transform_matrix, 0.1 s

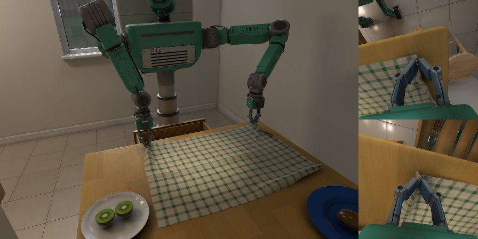R 404 -218 135, 5 0 -100, 1 100 0, 3. L 410 355 135, 4 0 -100, 1 100 0, 3. Base. Camera 1290 -343 675, -86 28 -44, 33 94 -4
right matrix: -0.999 0.011 0.048 0.404 0.011 1.000 -0.001 -0.218 -0.048 -0.001 -0.999 0.135; gripper: 0.003
left matrix: -0.999 0.015 0.043 0.410 0.015 1.000 0.001 0.355 -0.043 0.002 -0.999 0.135; gripper: 0.003
base: 0.000 0.000 0.000

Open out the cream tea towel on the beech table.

right matrix: -1.000 0.011 0.005 0.391 0.011 1.000 0.005 -0.218 -0.005 0.005 -1.000 0.127; gripper: 0.000
left matrix: -1.000 0.010 0.001 0.397 0.010 1.000 0.004 0.356 -0.001 0.004 -1.000 0.129; gripper: 0.000
